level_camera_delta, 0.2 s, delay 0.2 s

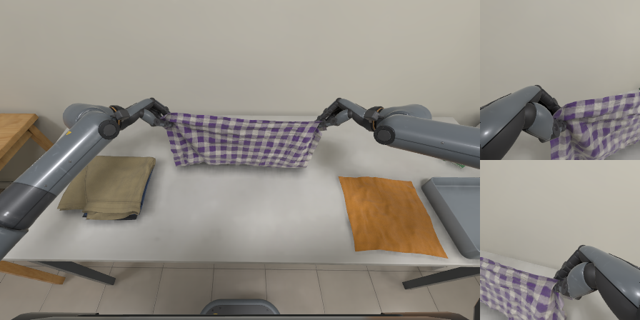R 253 443 499, -62 77 15, -2 -21 98, 0, tips 14 43 124, 24 51 125, 6 52 126, -13 48 121. L -223 445 501, 61 78 14, -5 21 -98, 0, tips 17 -44 122, 24 -57 125, 6 -56 124, -13 -50 121. Base. Head 0 52. Camera 1503, 0 78 62, 100 0 0

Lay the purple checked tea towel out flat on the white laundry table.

R497533461507496495500t506529486i498482492m500488494r500500500 L500532461506503505500t503478490i499517493m500507497r500500500 B500500500 E499500
